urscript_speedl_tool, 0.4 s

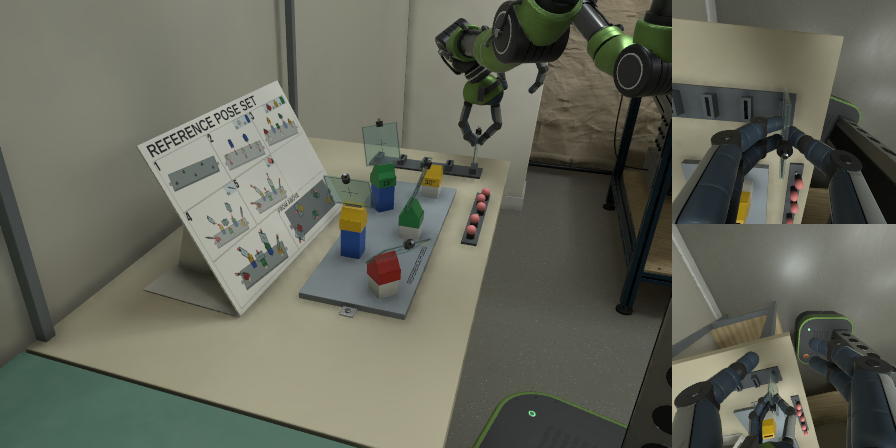R 465 370 1448, -2 99 -10, 87 -3 -48, 54, tips 0 -36 145, 12 35 146, -12 35 146. L 338 460 1302, 0 100 0, 94 0 -34, 0, tips 0 8 144, 12 -8 146, -12 -7 146. Base. Camera 550, 0 47 88, 100 0 0

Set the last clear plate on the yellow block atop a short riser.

speedl(in_tool([0.000, 0.000, 0.000, 0.00, 0.00, 0.00]), a=5) # right
rq_move(145) # right
set_thumb([0.000, 0.000, 0.000]) # right
set_index([0.000, 0.000, 0.000]) # right
set_middle([0.000, 0.000, 0.000]) # right
speedl(in_tool([-0.032, -0.022, -0.084, 0.15, -0.27, -0.57]), a=5) # left
rq_move(255) # left
set_thumb([0.000, 0.000, 0.000]) # left
set_index([0.000, 0.000, 0.000]) # left
set_middle([0.000, 0.000, 0.000]) # left
set_base([0.000, 0.000, 0.000])
